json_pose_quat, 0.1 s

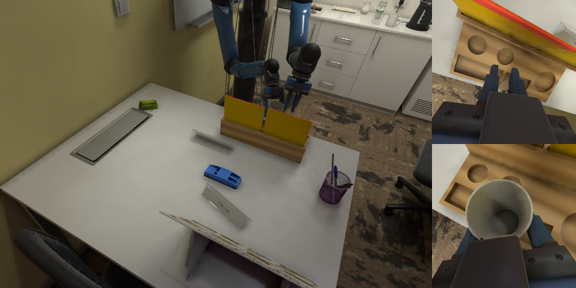R 614 34 410, 70 6 -71, 10 -100 1, 65. L 716 58 517, 21 -19 -96, -29 -95 12, 20. Base. Camera 1606 -295 1144, -73 4 -68, 3 100 3
{"right": {"position": [0.614, 0.034, 0.410], "rotation": [0.015, -0.924, -0.046, -0.378], "gripper": 0.065}, "left": {"position": [0.716, 0.058, 0.517], "rotation": [0.078, 0.980, -0.138, 0.119], "gripper": 0.020}, "base": [0.000, 0.000, 0.000]}

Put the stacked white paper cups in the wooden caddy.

{"right": {"position": [0.616, 0.037, 0.407], "rotation": [0.020, -0.923, -0.050, -0.381], "gripper": 0.063}, "left": {"position": [0.716, 0.057, 0.517]}}
